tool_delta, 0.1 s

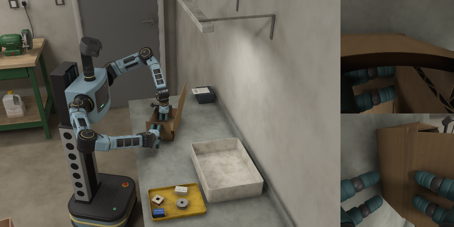R -103 1151 1596, 18 48 86, 10 -88 47, 39, tips 19 -28 112, 19 27 112, -19 27 112, -19 -27 112. L -59 1221 1873, 4 98 20, 20 -21 96, 3, tips 19 12 106, 19 -8 105, -19 -8 104, -19 11 106. Base. Camera 1222, -1 53 85, 100 2 0

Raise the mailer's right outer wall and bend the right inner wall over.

R510516523492500500482t500509496i500488494m500489495r500512494 L500501500500500500497t500492494i500513487m500511491r500485484 B500500500
